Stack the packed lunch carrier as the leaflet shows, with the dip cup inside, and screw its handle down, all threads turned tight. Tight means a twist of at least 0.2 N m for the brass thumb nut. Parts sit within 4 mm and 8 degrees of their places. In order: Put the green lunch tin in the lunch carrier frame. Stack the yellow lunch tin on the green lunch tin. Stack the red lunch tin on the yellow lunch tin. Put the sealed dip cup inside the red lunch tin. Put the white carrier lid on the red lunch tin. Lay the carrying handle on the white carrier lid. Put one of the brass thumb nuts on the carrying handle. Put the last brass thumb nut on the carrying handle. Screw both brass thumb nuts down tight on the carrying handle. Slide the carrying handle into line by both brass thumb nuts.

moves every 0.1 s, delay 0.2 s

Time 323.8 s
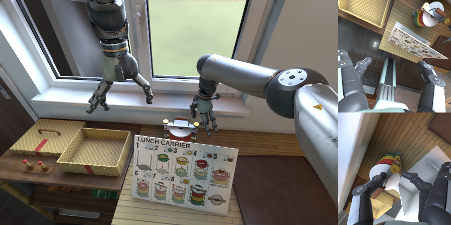C542 R533638395493599509555511417033t500474645i523601631m500525647r477603629e561548318 L468577347501600497597500524107t500564645i523399631m500439647r477399631e416496296 E504541

L518522535500471498500t500493499m500511500
L518524535500471498500t500493499m500511500
R501499497 L518526533500471498500t500492499m500511500
L517528532501471498500t500492500m500512500
L515531531501471499500t500491500m500512500
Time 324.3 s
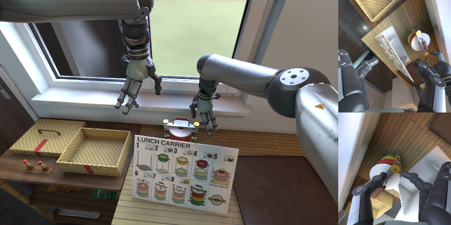C542 R533637395493599510556512418033t500473645i523601631m500525647r477603629e562548317 L479588369505600496569499572082t500554645i523399631m500455647r477399631e432509311 E504541

L515532529501471498500t500491500m500512500
L514534527501471498500t500491500m500505500
L513536525501471498500t500491500m500505500
L512539522502471498500t500490500
L511541519502471498500t500489500
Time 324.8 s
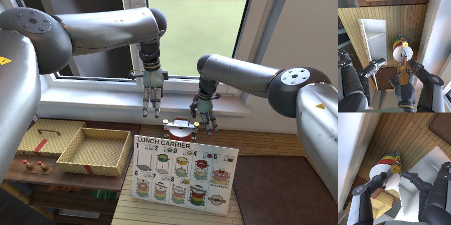C542 R533637394493599509556512418033t500473645i523601631m500525647r477603629e562548317 L488607388510600500515499599052t500542645i523399631m500472647r477399631e446527320 E504541

L508541515502472498500t500499500m500504499
L506541510502474498500t500492498i500501500m500515495r500501500
L503535505502478499500t500498500i500498498m500499500r500498498
L501526501501484499500t500495500m500496501
L500515499501491499500m500492502
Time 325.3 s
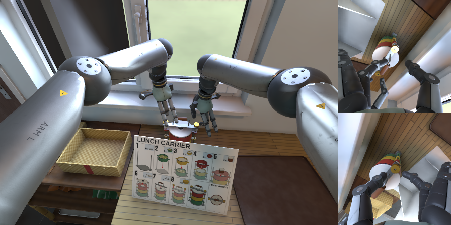C542 R533637394493599509556512418033t500473645i523601631m500525647r477603629e562548317 L493629399511599507462497593036t500533645i523400631m500479646r477400631e456547324 E504541

Lt500497500
Li500496497r500496497
L499499496500500500500
Li500498498r500498498
hold
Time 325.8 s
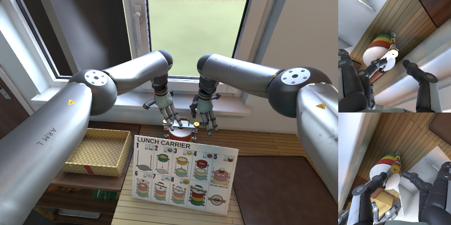C542 R533637394493599509556512418033t500473645i523601631m500525647r477603629e562548317 L494637400510599510448496585035t500528645i523399631m500475646r477399631e457552324 E504541

hold
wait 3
R501500496
hold
hold
hold
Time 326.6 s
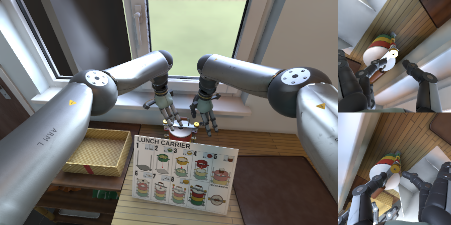C542 R533637394493599509556512418033t500473645i523601631m500525647r477603629e562548317 L494637400510599510448497585035t500527645i523397629m500475646r477397629e458552324 E504541

R500501498500495499500t500501500m500499500 L499501495500495500500t500498500m500501500
R500503498500490498500 L499504495499490499500t500497499i500501501m500505499r500501501
R500505498501486498500 L498508495499486498500t500499500i500501500m500501500r500501500
R500507498501484498500 L498509494499484498500t500497499i500501501m500504499r500501501
R500508498501485499500 L498510495499485499500t500500501i500499499m500499501r500499499
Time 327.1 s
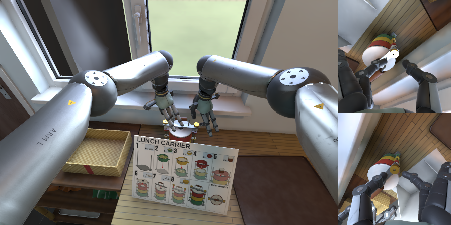C542 R533638394494599509562511422033t500474645i523601631m500524647r477603629e561548317 L494638400510599510442497581032t500526645i523397629m500476646r477397629e458553324 E504541

R500509497501487499500 L499511495499487499500
R501510497501490499500 L500511496499490499500
R500511497500493499500 L499511496499493499500m500499500
L499507496500496500500
R500501498
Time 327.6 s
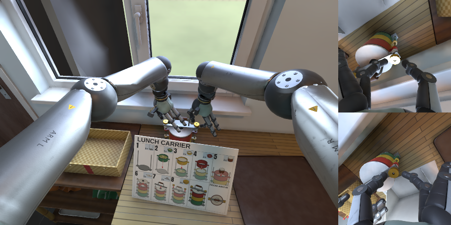C542 R533643394494599509579510440032t500474645i523601631m500524647r477603629e561549317 L494644399509599510424500565031t500526645i523397629m500477647r477397629e457558324 E504541

R500499498501500500500 L498499496
hold
hold
hold
hold
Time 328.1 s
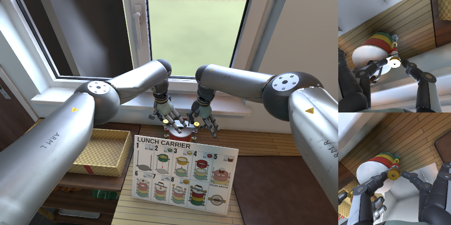C542 R533646394494599509582510444032t500474645i523601631m500524647r477603629e560550318 L494646399509599511421501561032t500526645i523397629m500476647r477397629e458559324 E504541

hold
R500499498500499500500t500504500m500497500 L500499496500499500500t500495500m500504500
R500498498t500505500m500495500 L501499496500498500500t500494500m500505500
Rt500505500m500495500 Lt500494500m500505500
R500499498t500500499m500495500 L499499496t500499500m500505500
R500499498500501500500t500499500m500495500 L499499496500501499500t500500499m500505500
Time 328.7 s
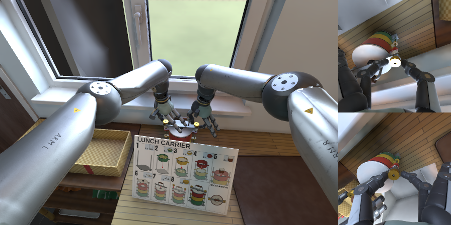C542 R533645394494599509582510444028t500476645i523601631m500522647r477603629e560550318 L494646399509599511420501560027t500523645i523397629m500479647r477397629e459559324 E504541

R501499498500505500500t500504499i500501499m500496499 L499499496501505500500t500495498i500501501m500505498r500501501
R500499497499522502500t500511497i500499501m500488495r500496504 L499499496502523503500t500488496i500505504m500513495r500505504
R500500497497542504500t500517494i500496503m500480491r500494505 L499499496504542505500t500482493i500506505m500521490r500506505
R501500497497551505500t500517494i500493505m500477490r500494505 L499499496505550505500t500482493i500506505m500523490r500506505
R500499497497552504500t500517494i500493505r500494505 L499499496505552505500t500482493i500506505m500522490r500506505
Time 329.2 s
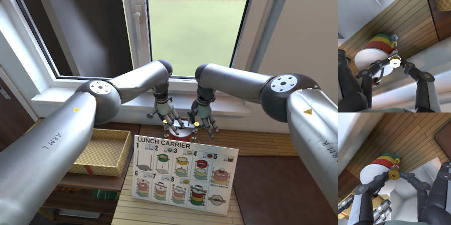C542 R533645395494599509567511426022t500478645i523600632m500518646r477602630e560551318 L494646399509599510436498577021t500521645i523400631m500482646r477400631e458559324 E504541

R500499497497551505500i500493505r500494505 L499498496506552506500i500506505r500506505
R500499496497552505500i500493504m500477490r500493505 L499498496506552506500i500507505m500521491r500507505
R501499496497552505500i500493504r500493505e489510500 L499498497505552506500i500507504r500507504e502496499
R501499496497551504500i500493504e491505500 L499498497505551505500i500507504r500507504e505502499
R500499496497552504500i500493504r500496503e494503500 L500498497506552505500i500507504r500507504e505504501
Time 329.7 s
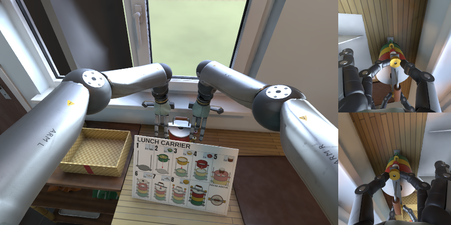C542 R532645395493599508474506404020t500480645i523589639m500518646r477591638e557558318 L494647398509599510530487595020t500522645i523409638m500484645r477409638e454552324 E504541

R500499496497548504500i500493504e493502500 L500499498506549505500i500507504r500507504e505505501
R501499496498531503500i500493503r500499500e493503500 L500499498504531503500i500507504r500507504
Re493503500 L500499497501510501500
hold
hold
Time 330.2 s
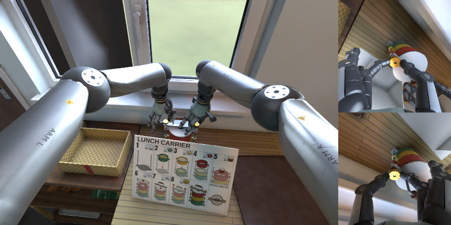C542 R532645395494599508415499448020t500480644i523579644m500518646r477586642e557558318 L494646399510599510587486547020t500521645i523419644m500483646r477419644e454551325 E504541

hold
hold
R500499495
R501499494
hold
hold
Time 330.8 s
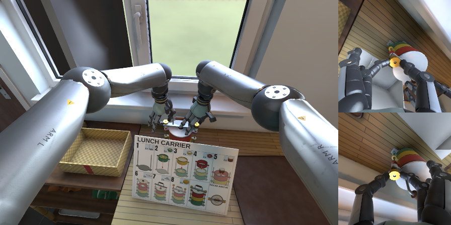C542 R532645395494599508415499448020t500480644i523577645m500518647r477583644e557558318 L494646399510599510587486547020t500521645i523421645m500483646r477421645e454551324 E504541

R500499495t500511496m500481492r500505497 Lt500487496m500517494
R500499495500496500500t500504499m500493498r500502499 L499500497500496500500t500496499m500506499
R500499495501478498500t500499500m500501500r500500501 L500500497498478498500t500501500m500499500
R501499495503459497500 L500499497496459495500
R500499496503450496500m500501500r500499500 L499500497495449494500t500501500
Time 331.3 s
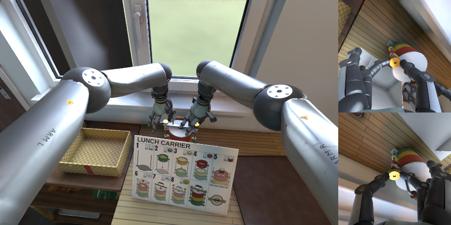C542 R532645395493599508418500442021t500479645i523577645m500518647r477584643e558558318 L494646399509599511584486552022t500521645i523421645m500482646r477421645e454551324 E504541

R500499497503448495500t500500499m500501500r500498501 L498500498495447494500m500500499
R498499498503447495500t500498500i500506497m500504500r500503499 L499500497495448494500t500503500m500498500
R499499497503448496500t500497500m500504500e497497501 L498499497495449495500m500497500
R500498497504448496500e499500499 L499499496495449495500t500503499
R501499497504448496500i500502499m500502500r500503498e498503500 L500499496495449494500i500491495r500491495e512509497
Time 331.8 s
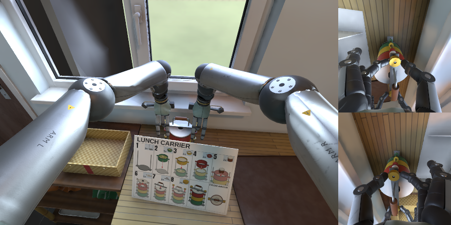C542 R532646394494599508490507401026t500476645i523578644m500520647r477582644e559552318 L494647399510599511514488598026t500523645i523421645m500480646r477421645e455557325 E504541

R501499498503448495500 L499499496495449494500t500501500i500486492m500499500r500486492e509506498
R501499498503452495500i500505498r500506496e493502500 L499499496495453495500i500483489m500499500r500486492e508501498
R500498498502471497500t500501500i500506497 L499498496497471497500i500487491r500487491
R501499498501490499500i500509495r500509493 L499498496i500490492m500499500r500491493
R500499498i500510493r500509494
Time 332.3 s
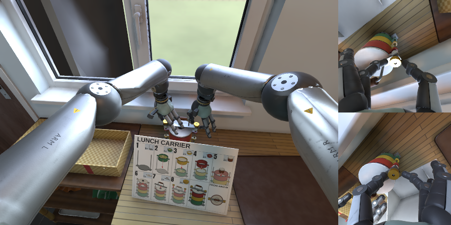C542 R533645394494599509580510441032t500474645i523586641m500524647r477587641e560550318 L494646399509599510424500565031t500526645i523406636m500477646r477407637e459560324 E504541

Ri500510493r500508494 L499499496500500500500i500496496
Ri500508494 Lr500496496
hold
Rr500504496
Rr500504496 Lr500498498
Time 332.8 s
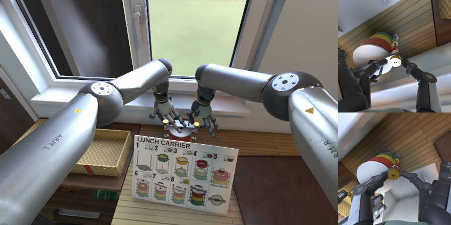C542 R533645394494599509582510444031t500475645i523599632m500524647r477596635e560550318 L495646399509599510421501562032t500526645i523398630m500476646r477402633e459560324 E504541

hold
Lr500498498
Rr500504497
R500499498
R500499499
Rr500503497
Ri500501499r500503498 Lr500495496
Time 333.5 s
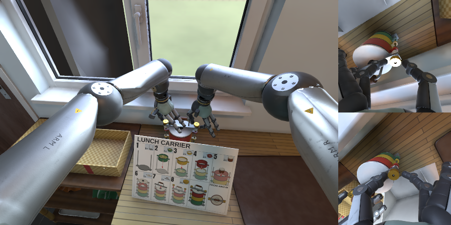C542 R533645394494599509582510444031t500475645i523600632m500524647r477597634e560550318 L495646399509599510421501562032t500526645i523398629m500476646r477405635e459560324 E504541

Ri500502498r500503497
Ri500502498 Lr500496497
Rt500503500i500502498m500497500r500503497 L498500495t500497500m500502500r500495496
R499499497500499500500t500505500m500495500 L498500494500499500500t500495500m500504500
R499500497t500505500m500495500r500501499 L498500495500498500500t500495500m500504500
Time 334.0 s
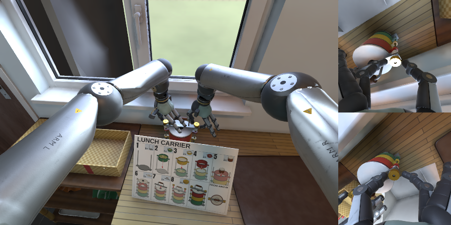C542 R533645395494599509582510444031t500475645i523601630m500524647r477601630e559550318 L495646399509599510422501562032t500526645i523398629m500476646r477401632e459560324 E504541

Rt500499500m500494500e494510501 L498499495t500495500m500504500
Rt500501499m500497499 Lt500501500m500504500
Rt500508498i500498502m500488496r500497503 L499499496500501500500m500505500
R500499497500509501500t500515495i500496504m500481492r500494505 L499499496501509501500t500496499m500503499
R500499497498529503500t500518494i500494505m500477490r500494505 L499499496503529503500t500490497i500502502m500509496r500501500
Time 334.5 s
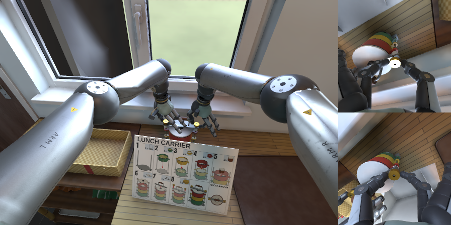C542 R533645394494599509583510445024t500477645i523602629m500519647r477603629e559552318 L494646399509599510421501561024t500523645i523398629m500481647r477399631e457559324 E504541

R500499498497546504500i500494505r500494505 L498499496505546505500t500487496i500505504m500511495r500505504
R500499498497551504500i500494505r500494505 L499499497506551505500t500487496i500506505m500513495r500507506
R501499497497551504500i500493505m500477490r500493505 L500499496505552505500t500486495i500506505m500515494r500506504
R501499496497552505500i500493505r500493505 L501498496505553506500t500484494i500506505m500517493r500504503
R501499496497552505500i500493504r500493504e492507499 L501498496505552506500t500483494i500507505m500519493r500503502
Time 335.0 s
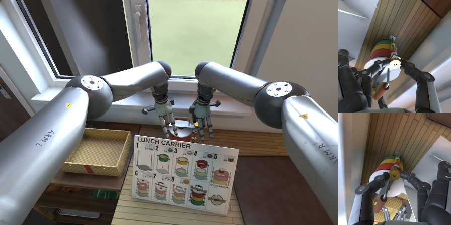C542 R532645395494599508538510408021t500480645i523596635m500518646r477595635e558556318 L494647398509599511468493594021t500522645i523402632m500483645r477406636e454556325 E504541

R501499496497551505500i500493504r500493504e493503500 L501498496505552506500t500482493i500507504m500519492r500505503e504496500
R501499496497552504500i500493504e493504499 L501498497506553505500i500507504r500503502e505501501
R501499495497552504500i500493504r500494503e495504500 L501498498506552505500i500507504r500503502e505504501
R500499495498544504500i500494503e497504500 L501498497505544504500i500506504r500503502e504505499
R500499495499523502500e495502500 L501498497503524502500i500506503r500502501
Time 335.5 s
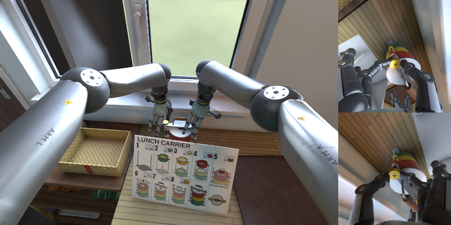C542 R532645395494599508435502424020t500480645i523584642m500518646r477585642e557558318 L493647398510599510570486570020t500522645i523412640m500484645r477412641e454551324 E504541

R500499495499506501500i500497501r500496502e492501500 Li500506503
R500499495e492502500 Li500506503
R500499495500500500500e493503500 Lr500502501
Re493504500
hold
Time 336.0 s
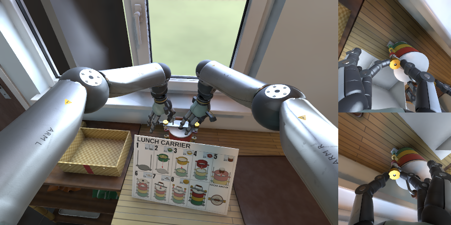C542 R532645395493599508415499447020t500480644i523578645m500518646r477579645e557558318 L493647398510599510589487544020t500521645i523421644m500483645r477414642e453552324 E504541

hold
Rt500509497m500486495 Lt500489496m500512496
R500500495500496500500t500502499m500497499 L501498497500495499500t500498500m500502500
R500499495501478498500t500499500m500501500 L501498497498477497500t500501500m500499500r500499500
R500499495503459497500 L501498496496458495500
R501499495503449496500t500499500m500501500 L501499496495448494500t500501499
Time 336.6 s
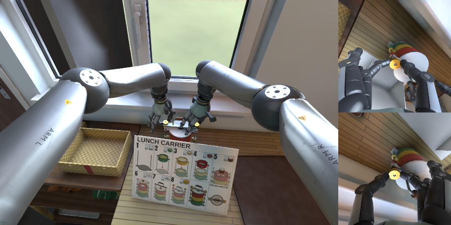C542 R532645395493599508417499445021t500479645i523578645m500518646r477578645e557558318 L493647398510599510587487547021t500522645i523423645m500482646r477416643e453552324 E504541

R501499496503448495500m500501500 L501500497495447494500t500502499m500501499r500500499
R500499498504448495500t500498500m500503500 L500500497495448494500t500503500m500499499r500501500
R500499498503448496500t500498499e496495500 L499500497495447494500
R501499498503449496500e496502501 L499500497494448494500r500501500
R501499498504448495500e496505499 L499499497494448494500r500501500
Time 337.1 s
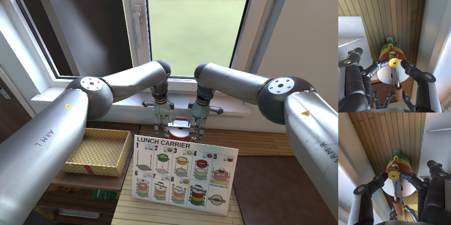C542 R532646394494599509491508401026t500476645i523578645m500520646r477578645e559552318 L494646398510599511516488598027t500524645i523423645m500479646r477417644e454558325 E504541

R502499498504448495500i500510495m500501500r500510495e496505499 L499499496495448495500r500495497e511505498
R501499497503452496500t500500501i500516491m500501500r500514492e494505500 L499499496495451495500e506501499
R500499497502470497500i500516490m500501500r500517489 L498499497497470497500i500497498m500501500r500491495e507498499
Ri500513491m500501500r500515489 L499499496499490499500i500487493m500499501r500486491
Ri500510493r500511492
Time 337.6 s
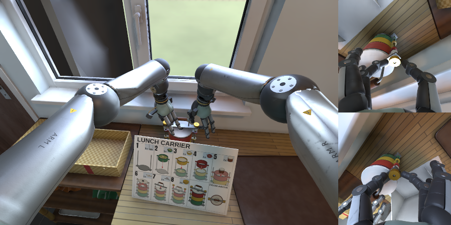C542 R532646395494599509571511431030t500474644i523583643m500523646r477583643e559552318 L494647398509599511433498574029t500525645i523423645m500479645r477423647e457561324 E504541

Ri500507495r500507494 L498499496
Ri500504497 Li500491494m500499501r500492494
Li500490493r500486489
Rr500504496 Li500490493
Rr500504496 Li500493494m500499500r500490492
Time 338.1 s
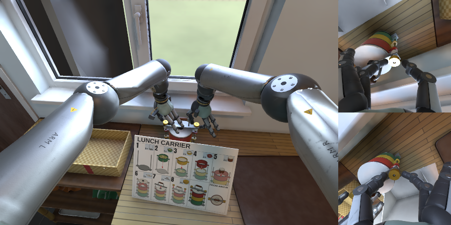C542 R532646394494599509582510444031t500475645i523602630m500524647r477600631e560551318 L494647399509599510421501561030t500525645i523409638m500477646r477413641e457560324 E504541

Rr500504496 Lr500494495
Rr500504496 Li500499498
R501499498500499500500t500504500m500497500r500504496 L499499495t500496500i500497497m500504500r500492493
Rt500506500m500495500 L499500493500498500500t500495500m500505500
R500500497 Lt500495500m500505500
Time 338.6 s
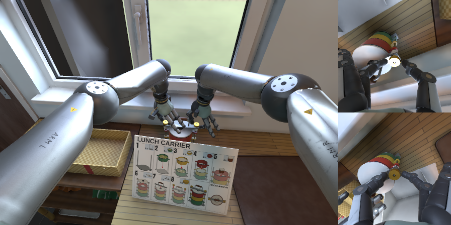C542 R532646394494599509582510444031t500475645i523602629m500524647r477598633e560551318 L494647399509599510421501562031t500525645i523402633m500476647r477405636e457560324 E504541

Rt500501500m500495500 L499499495t500499500m500505500
Rt500501500m500499500 Lm500505500
R501499497t500507498i500499501m500491497r500503497 L500499496500501500500t500496499m500504499
R501499497499512501500t500514495i500496503m500483493r500500499 L499499496502513501500t500489496i500498498m500512495r500499499
R500499497498534503500t500518493i500493506m500477490r500497503 L499499496504534504500t500482494i500501501m500520491r500502502
